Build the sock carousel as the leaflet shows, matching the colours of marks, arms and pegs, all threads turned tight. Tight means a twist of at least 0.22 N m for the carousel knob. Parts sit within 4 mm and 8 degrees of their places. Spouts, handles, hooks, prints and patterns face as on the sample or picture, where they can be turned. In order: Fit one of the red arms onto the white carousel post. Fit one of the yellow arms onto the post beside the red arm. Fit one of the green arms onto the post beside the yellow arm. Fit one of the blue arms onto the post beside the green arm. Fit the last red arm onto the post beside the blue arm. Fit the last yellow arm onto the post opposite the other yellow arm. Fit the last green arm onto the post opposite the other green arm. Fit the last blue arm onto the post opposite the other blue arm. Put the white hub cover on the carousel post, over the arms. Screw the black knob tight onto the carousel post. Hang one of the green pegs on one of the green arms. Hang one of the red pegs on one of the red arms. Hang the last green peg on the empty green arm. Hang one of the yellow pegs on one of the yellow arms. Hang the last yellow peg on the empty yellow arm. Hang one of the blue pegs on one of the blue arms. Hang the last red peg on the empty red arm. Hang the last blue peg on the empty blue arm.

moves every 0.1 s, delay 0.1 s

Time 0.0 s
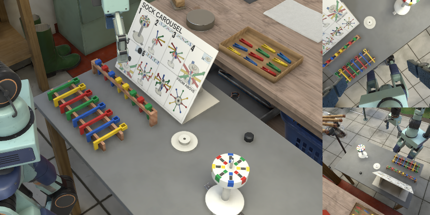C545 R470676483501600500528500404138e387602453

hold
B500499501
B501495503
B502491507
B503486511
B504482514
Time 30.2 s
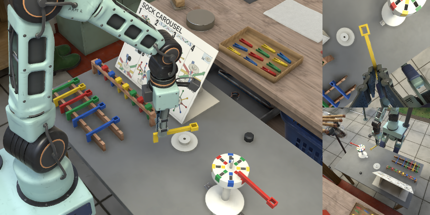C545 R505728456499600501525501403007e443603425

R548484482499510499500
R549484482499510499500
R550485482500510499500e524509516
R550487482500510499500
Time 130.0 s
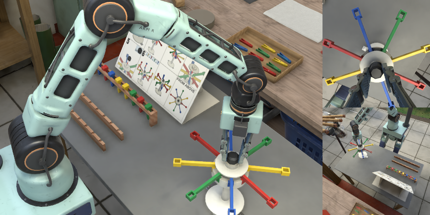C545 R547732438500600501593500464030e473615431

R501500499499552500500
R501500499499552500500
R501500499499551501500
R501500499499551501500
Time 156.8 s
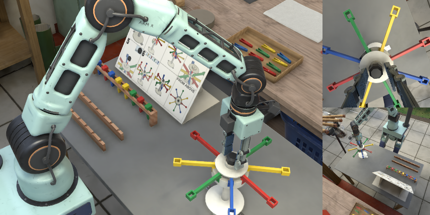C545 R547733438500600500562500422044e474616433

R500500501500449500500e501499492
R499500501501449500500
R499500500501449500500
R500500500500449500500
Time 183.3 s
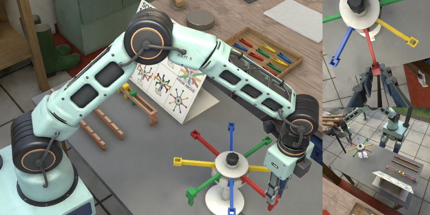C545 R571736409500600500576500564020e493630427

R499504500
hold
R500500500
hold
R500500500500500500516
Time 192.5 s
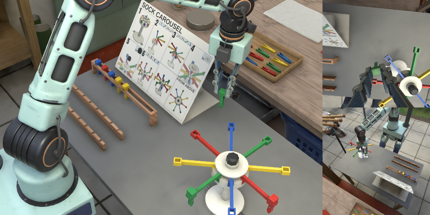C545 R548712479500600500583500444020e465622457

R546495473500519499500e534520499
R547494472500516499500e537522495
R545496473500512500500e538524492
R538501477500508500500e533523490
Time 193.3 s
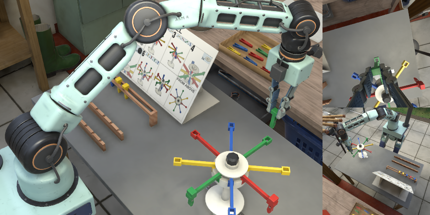C545 R577714462500600500564500423020e490639453

hold
hold
hold
R499503499
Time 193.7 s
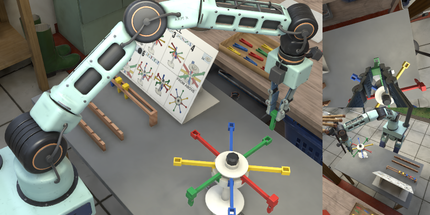C545 R577714462500600500564500423020e489638454

R498507498
R497511498
R497513498500501500500
R498514498
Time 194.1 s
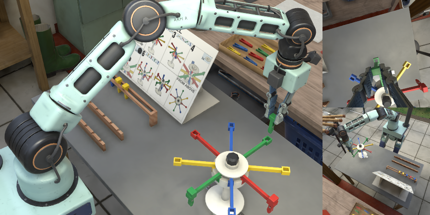C545 R576719461500600500564500423020e489638454

R500514499
R500514500
R500514500
R500518500
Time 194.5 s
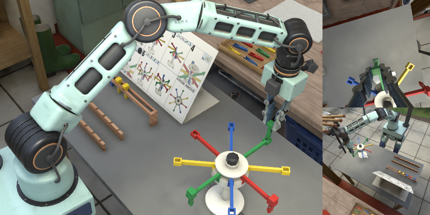C545 R576725461500600500564500423020e489640455

R500522500500501500500
R500523500
R500521499
R500516499
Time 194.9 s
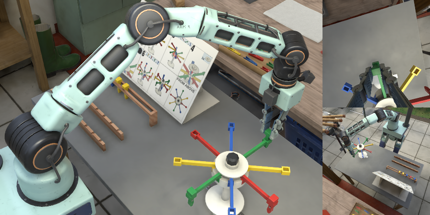C545 R575735461500600500563500422020e491642456

R500510500
hold
hold
R500500500
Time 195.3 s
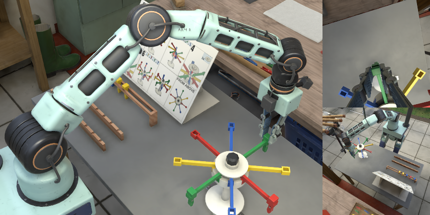C545 R575737461500600500563500422020e491643456

hold
R500500500500500500516
hold
hold
hold
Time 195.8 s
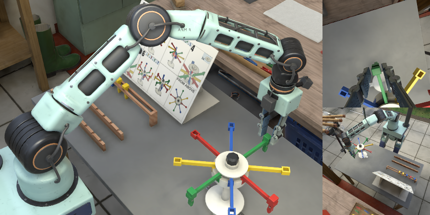C545 R575737461500600500563500422036e491643457

R500499500
R500494500
R499487501e496497501
R493482505e491492503
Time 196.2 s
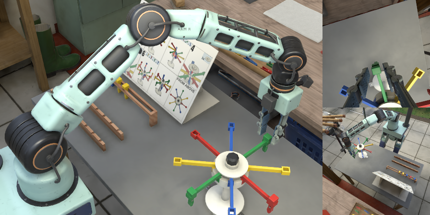C545 R575734461500600500563500422036e490642457

R485482512500499500500e485486505
R474489521500496500500e477482510
R465498529500492500500e471482513
R459504534500487500500e469482512
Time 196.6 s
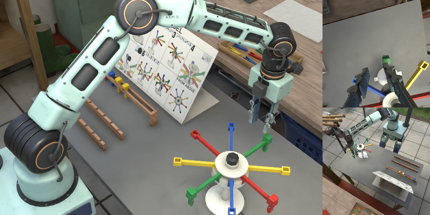C545 R565730469501600500568500426036e481635460

R458507534500483501500e470484510
R459508532500481501500e473487508
R459508533500480501500
R459508534500480500500
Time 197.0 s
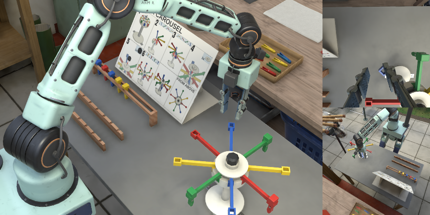C545 R546733484500600500586500448036e468628464

R459508533500481500500
R457508534500480501500
R459508534500480501500
R460508533500480500500e480496508
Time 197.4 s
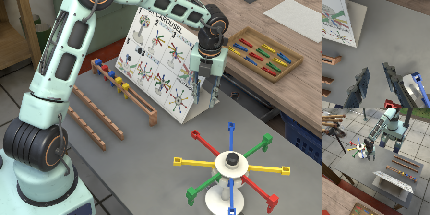C545 R527737499500600500597500477037e458625465

R459508533500480500500e480497508
R457508534500480501500e482499507
R459508533500481501500
R460508533500481500500
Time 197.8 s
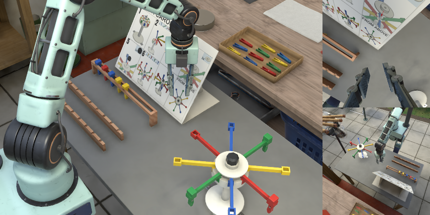C545 R509740514500600500600500507036e450624469

R459508534500480500500
R458508534500480501500
R459508533501480501500
R460509532501480500500e485507511
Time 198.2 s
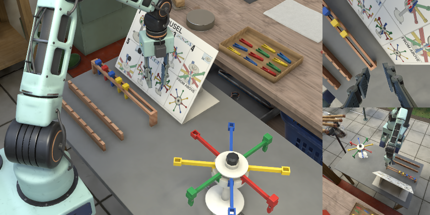C545 R490744528500600500593500537036e444625472

R459510533500480500500e484510514
R460514533500483500500e487513515
R462518531501486501500e489515516
R470525524501490501500
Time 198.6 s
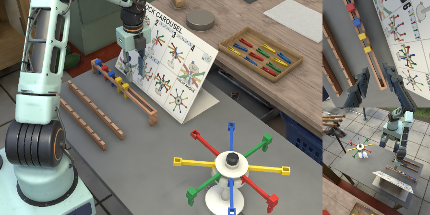C545 R472750543500600500580500560036e437631479

R480529517501494500500
R490526509
R497518503
R501508500
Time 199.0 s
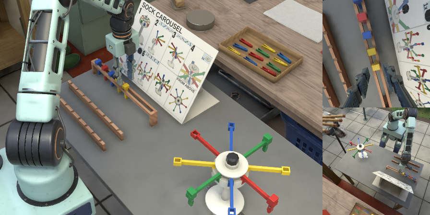C545 R467761547500600500577500564037e436638485

hold
R500499500500500500500
hold
R500500500
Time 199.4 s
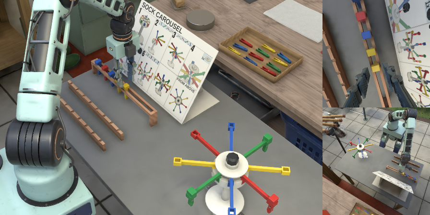C545 R467761547500600500577500564037e436638485

R500503499
R499506499
R499509500
R500510500
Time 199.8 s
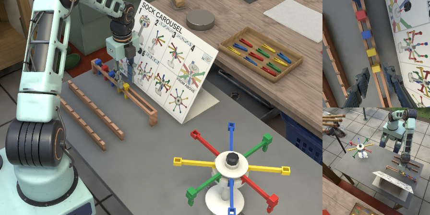C545 R467764547500600500577500564036e436639485

R500509500
R500507500
hold
hold
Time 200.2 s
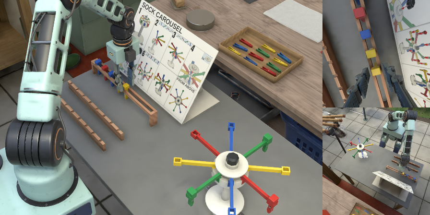C545 R467767547500600500577500564036e437640487

hold
R500500500500500500464
hold
hold
hold
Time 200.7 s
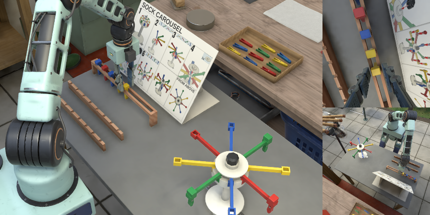C545 R467767547500600500577500564022e437640487

hold
hold
hold
hold
